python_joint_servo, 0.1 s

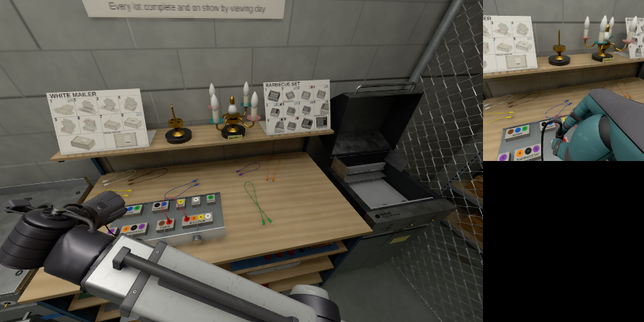R joints -65 116 42 -43 -88 104, 414 466 413, 35 48 -80, 81 -59 0, 0, tips 16 40 121, 16 62 122, 7 32 70, -8 29 65, -17 31 57. Torso joints 692. Base. Camera 37 153 825, 77 -18 -61, -23 -97 0
arm.servo_j([-1.131, 2.033, 0.042, -0.747, -1.537, 1.812])
arm.gripper.move(0.000)
arm.move_thumb(0.016, 0.040, 0.121)
arm.move_index(0.016, 0.062, 0.122)
arm.move_middle(0.007, 0.032, 0.070)
arm.move_ring(-0.008, 0.029, 0.065)
arm.move_little(-0.017, 0.031, 0.057)
torso.move(0.692)
base.move(0.000, 0.000, 0.000)

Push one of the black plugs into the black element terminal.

arm.servo_j([-1.133, 2.004, 0.042, -0.754, -1.549, 1.826])
arm.move_thumb(0.016, 0.051, 0.117)
arm.move_index(0.018, 0.051, 0.119)
arm.move_ring(-0.008, 0.029, 0.063)
